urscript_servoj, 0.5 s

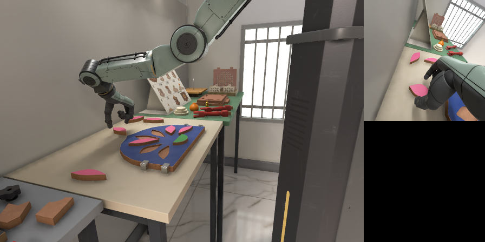R joints -65 36 48 -39 -91 124, 475 496 48, 20 16 -97, 61 -79 0, 39, tips 20 16 148, 20 96 150, 8 52 89, -13 49 80. Torso joints 730. Base. Camera -436 410 302, 94 -20 -28, -22 -98 -4
servoj([-1.1285, 0.6272, 0.8403, -0.6788, -1.5822, 2.1682])
rq_move(169)
set_thumb([0.020, 0.016, 0.148])
set_index([0.020, 0.096, 0.150])
set_middle([0.008, 0.052, 0.089])
set_ring([-0.013, 0.049, 0.080])
set_torso([0.730])
set_base([0.000, 0.000, 0.0000])

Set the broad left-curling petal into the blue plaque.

servoj([-1.1269, 0.6334, 0.7985, -0.6803, -1.5486, 2.1820])
rq_move(178)
set_thumb([0.020, 0.020, 0.148])
set_index([0.020, 0.093, 0.150])
set_base([0.000, 0.000, 0.0001])
